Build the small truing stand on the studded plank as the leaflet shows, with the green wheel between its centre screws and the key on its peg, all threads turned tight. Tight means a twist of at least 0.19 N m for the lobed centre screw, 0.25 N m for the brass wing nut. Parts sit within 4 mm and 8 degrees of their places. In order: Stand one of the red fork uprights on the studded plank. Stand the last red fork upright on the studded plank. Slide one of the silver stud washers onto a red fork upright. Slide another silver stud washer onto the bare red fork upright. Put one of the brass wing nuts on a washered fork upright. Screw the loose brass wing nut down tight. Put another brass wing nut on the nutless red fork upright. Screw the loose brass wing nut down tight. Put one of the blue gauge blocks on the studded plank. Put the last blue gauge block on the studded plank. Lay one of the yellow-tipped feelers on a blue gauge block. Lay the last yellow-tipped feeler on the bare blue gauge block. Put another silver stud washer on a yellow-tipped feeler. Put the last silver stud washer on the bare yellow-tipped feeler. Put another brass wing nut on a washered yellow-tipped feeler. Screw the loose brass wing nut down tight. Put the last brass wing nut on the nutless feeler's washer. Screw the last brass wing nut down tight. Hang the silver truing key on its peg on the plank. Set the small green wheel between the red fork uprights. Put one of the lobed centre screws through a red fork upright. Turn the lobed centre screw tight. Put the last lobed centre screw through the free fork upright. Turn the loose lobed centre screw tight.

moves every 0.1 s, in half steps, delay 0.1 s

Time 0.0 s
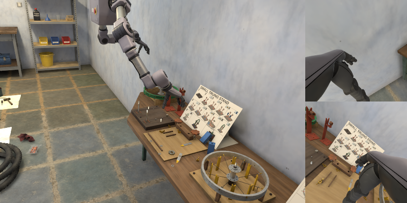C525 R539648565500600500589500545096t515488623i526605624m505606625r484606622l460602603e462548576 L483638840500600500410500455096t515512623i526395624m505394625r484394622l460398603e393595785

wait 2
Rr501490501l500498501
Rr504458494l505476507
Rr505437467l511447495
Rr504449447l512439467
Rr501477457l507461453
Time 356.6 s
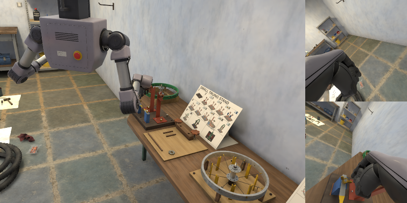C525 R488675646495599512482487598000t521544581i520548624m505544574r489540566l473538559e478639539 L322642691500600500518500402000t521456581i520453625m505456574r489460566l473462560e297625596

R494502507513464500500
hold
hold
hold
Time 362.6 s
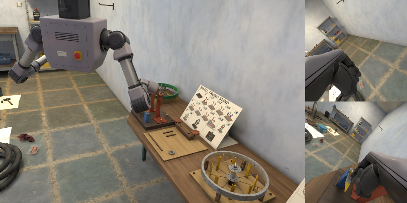C525 R488680638492598519458479589000t521544581i521548625m505544574r489540566l473538559e489632529 L322642691500600500518500402000t521456581i520453625m505456574r489460566l473462560e297625596

R463500519i500499500
R478500534i500501500
R492500541
R511498539i500503501
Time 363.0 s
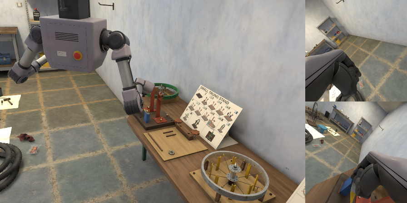C525 R482680641491598519458479589000t521544580i520544623m505544574r489540566l473538559e481636533 L322642691500600500518500402000t521456581i520453625m505456574r489460566l473462560e297625596

R523498531i500506502
R536498516i500504501
R541498503i500504501
R540498491i500504502
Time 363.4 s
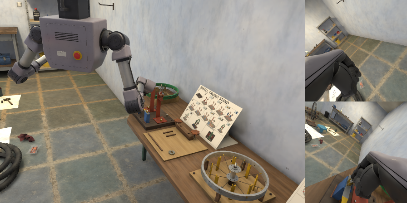C525 R485680647491598518458479589000t521544580i520546624m505544574r489540566l473538559e484637539 L321642691500600500518500402000t521456581i520453625m505456574r489460566l473462560e297625596

R530500480500504500500
R518500472500516500500
R509502467500530500500i500496499
R498502468500538500500i499492498
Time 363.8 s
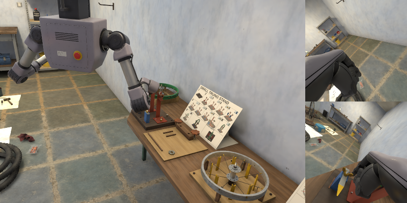C525 R492680644492598519462479590000t521544581i521555627m505544574r489540566l473538559e491633534 L322642691500600500518500402000t521456581i520453625m505456574r489460566l473462560e297625596

R491502471500540500500
R484502474499540498500i499490497
R478502477499538498500i499489496
R474502481498536501500i499487496
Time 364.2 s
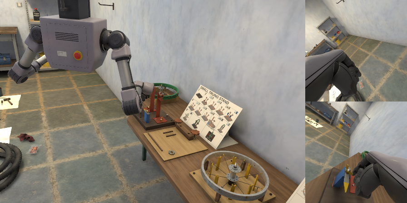C525 R491680639498598521491479597000t521544580i521557627m505544574r489540566l473538559e473635526 L322642691500600500518500402000t521456581i520453625m505456574r489460566l473462560e297625596

R471502485498530501500i499486495
R471502489498518501500i499484495
R471504489i499484494
R472504491i499483494
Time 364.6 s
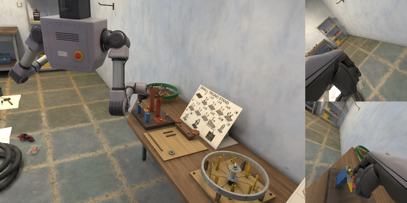C525 R489680638504598521508479597000t521544580i521556627m505544574r489540566l473538559e460637527 L323642691500600500518500402000t521456581i520453625m505456574r489460566l473462560e297625596

R471504489i499482494
Ri498482493
R473504490i498482493
Ri499484494
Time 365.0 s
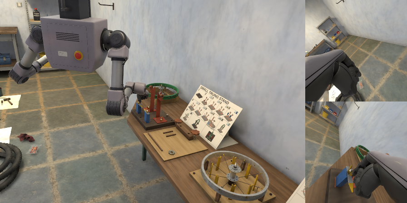C525 R488680638504598521508479597000t521544581i521553626m505544574r489540566l473538559e458637527 L323642691501600500518500402000t521456581i520453625m505456574r489460566l473462560e297625596

Ri499484494
R478504490i499483493
R490502502i498482492
R503496512i498481492
R507478506i499482492
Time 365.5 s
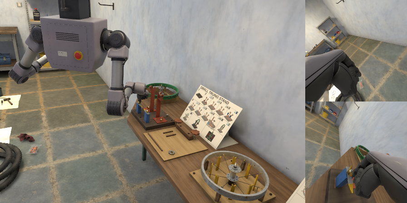C525 R489680639503598521508479597000t521544580i520548625m505544574r489540566l473538559e461638529 L322642691500600500518500402000t521456581i520453625m505456574r489460566l473462560e297625596

R505460496i499485493
R502466490i499488493
Ri500499500
Ri500504502
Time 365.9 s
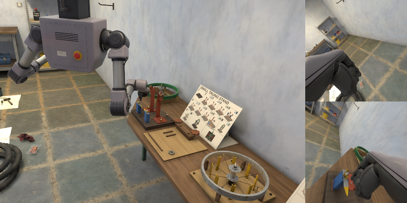C525 R490674638502598520508479598000t521543581i520537620m505544574r489540566l473538559e465637528 L321642691500600500518500402000t521456581i520453625m505456574r489460566l473462560e297625596

hold
Ri500506502
Rt500501507i501512504
Rt498493528i503530506
